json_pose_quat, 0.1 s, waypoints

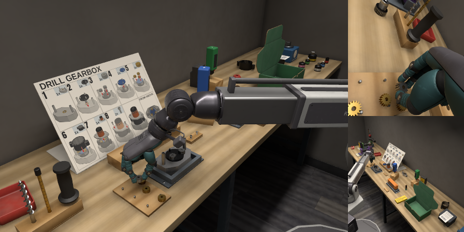R 729 349 60, 1 0 -100, 87 48 1, 12, tips 15 35 122, 24 62 122, 7 61 123, -8 28 67, -16 30 58. Base. Camera 443 892 575, 28 -83 -48, -95 -31 -1
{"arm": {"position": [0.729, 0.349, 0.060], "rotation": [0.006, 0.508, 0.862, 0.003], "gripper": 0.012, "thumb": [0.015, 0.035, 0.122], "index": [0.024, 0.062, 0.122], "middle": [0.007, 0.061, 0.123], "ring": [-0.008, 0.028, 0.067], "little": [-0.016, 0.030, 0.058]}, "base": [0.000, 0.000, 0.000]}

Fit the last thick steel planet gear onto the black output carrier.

{"arm": {"position": [0.750, 0.301, 0.071], "rotation": [0.009, 0.446, 0.895, 0.006], "gripper": 0.000, "thumb": [0.015, 0.046, 0.118], "index": [0.023, 0.058, 0.121], "middle": [0.006, 0.055, 0.121], "ring": [-0.008, 0.028, 0.065], "little": [-0.016, 0.031, 0.057]}}
